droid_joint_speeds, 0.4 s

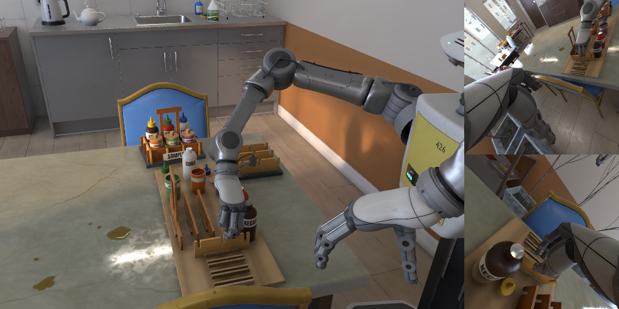R joints 95 48 -112 89 -23 30 87, 624 -12 87, 19 11 -98, -20 98 7, 15, tips 16 35 134, 26 66 135, 7 66 135, -11 43 71. L joints 21 86 27 130 104 -93 25, 453 400 350, 0 0 -100, -91 42 0, 104, tips 9 10 133, 25 -112 135, 7 -113 135, -11 -113 131. Torso joints 597. Base. Camera 694 829 763, -8 -88 -47, -100 8 1

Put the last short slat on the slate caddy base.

[-0.01, 0.01, 0.00, 0.01, 0.00, 0.00, -0.01, 0.85, 0.000, 0.000, 0.000, 0.000, 0.000, 0.000, 0.000, 0.000, 0.000, 0.000, 0.000, 0.000, 0.00, 0.00, 0.00, 0.00, 0.00, 0.00, 0.00, 0.00, 0.000, 0.000, 0.000, 0.000, 0.000, 0.000, 0.000, 0.000, 0.000, 0.000, 0.000, 0.000, 0.000, 0.000, 0.000, 0.000]
